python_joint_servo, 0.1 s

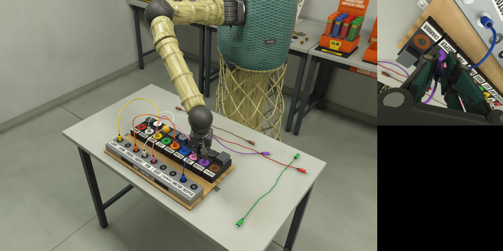R joints 113 44 36 81 127 72 33, 777 -426 159, -28 8 -96, -28 -96 0, 14. Torso joints 808. Base. Camera 1742 -565 1034, -80 7 -60, 9 100 -1
arm.servo_j([1.972, 0.763, 0.633, 1.407, 2.214, 1.258, 0.580])
arm.gripper.move(0.014)
torso.move(0.808)
base.move(0.000, 0.000, 0.000)

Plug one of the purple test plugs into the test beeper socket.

arm.servo_j([1.918, 0.759, 0.626, 1.421, 2.201, 1.217, 0.578])
arm.gripper.move(0.000)
